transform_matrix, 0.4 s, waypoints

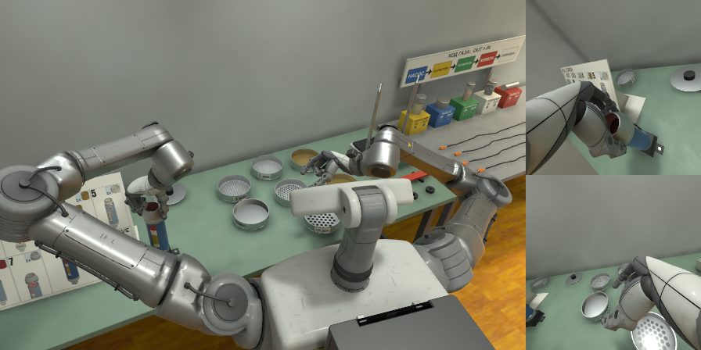R 503 -99 983, 5 74 -67, 100 -7 0, 36, tips 13 15 134, 16 87 135, 7 47 80, -11 43 71. L 506 362 960, 0 1 -100, -50 -87 0, 51, tips 12 -9 134, 26 -77 135, 6 -77 135, -11 -46 61. Base. Camera -304 260 1711, 75 -20 -63, -26 -97 1
right matrix: 0.043 0.998 0.054 0.503 0.673 -0.069 0.737 -0.099 0.739 0.005 -0.674 0.983; gripper: 0.036; thumb: 0.013 0.015 0.134; index: 0.016 0.087 0.135; middle: 0.007 0.047 0.080; ring: -0.011 0.043 0.071
left matrix: 0.865 -0.501 -0.005 0.506 -0.501 -0.865 0.007 0.362 -0.008 -0.004 -1.000 0.960; gripper: 0.051; thumb: 0.012 -0.009 0.134; index: 0.026 -0.077 0.135; middle: 0.006 -0.077 0.135; ring: -0.011 -0.046 0.061
base: 0.000 0.000 0.000

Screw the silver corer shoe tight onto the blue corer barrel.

right matrix: 0.044 0.998 0.055 0.503 0.673 -0.070 0.736 -0.098 0.738 0.005 -0.675 0.983
left matrix: 0.578 -0.816 0.003 0.505 -0.816 -0.578 0.009 0.362 -0.006 -0.008 -1.000 0.959; gripper: 0.037; thumb: 0.011 -0.032 0.132; index: 0.024 -0.065 0.132; middle: 0.007 -0.064 0.131
